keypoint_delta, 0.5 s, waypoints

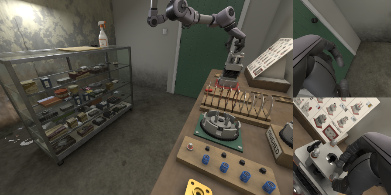R 576 92 870, -1 100 0, 98 1 -20, 25, tips 15 27 124, 22 66 126, 5 67 125, -11 40 66, -27 37 59. L 425 -54 1535, 0 100 0, -94 0 -33, 13, tips 15 -27 109, 23 -66 110, 5 -43 74, -11 -40 66, -27 -37 59. Base. Camera 1143, 0 46 89, 100 -1 0

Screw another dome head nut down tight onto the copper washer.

R542479508456481443442501486t500500500i500499500m500500500r500500499l500500500 L500500500496500498505500501t500500499i500500500m500500500r500500500l500500500
